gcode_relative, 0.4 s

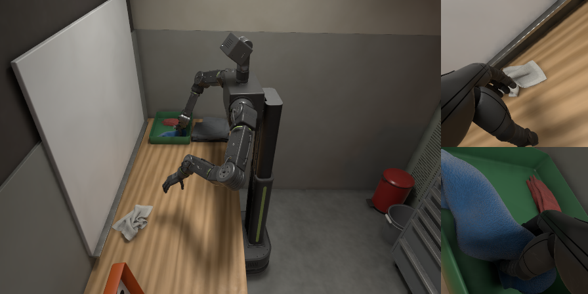R 401 -469 35, -3 6 -100, 41 -91 -6, 17, tips 12 23 105, 18 53 106, 3 52 105, -10 47 102, -24 47 92. L 414 240 181, 0 -1 -100, -100 -1 0, 70, tips 12 2 104, 18 -81 106, 3 -81 105, -11 -81 102, -23 -80 89. Base. Camera 314 1357 1254, -10 -80 -59, -99 10 2

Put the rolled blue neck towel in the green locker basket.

T1 G91 G1 X-5.9 Y-6.4 Z24.3 A1.9 B0.6 C-6.9 S2.1
T2 G91 G1 X0.0 Y0.0 Z0.0 A0.0 B0.0 C0.0 S69.2
